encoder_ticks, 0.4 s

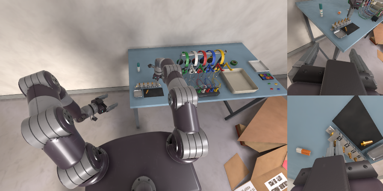R joints 5 69 20 38 -1 48 125, 622 -243 62, 8 -2 -100, -76 64 -7, 7. L joints 22 41 35 109 -70 -65 -8, 444 137 149, 56 -69 -45, -79 -62 -3, 94. Torso joints 774. Camera 12 -12 837, 53 -10 -84, -18 -98 0
2109,2836,2276,2477,2042,2596,3470,7,2298,2514,2445,3293,1247,1307,1962,94,774

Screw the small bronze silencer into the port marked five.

2109,2835,2276,2481,2042,2593,3846,0,2297,2514,2445,3293,1247,1307,1963,94,774
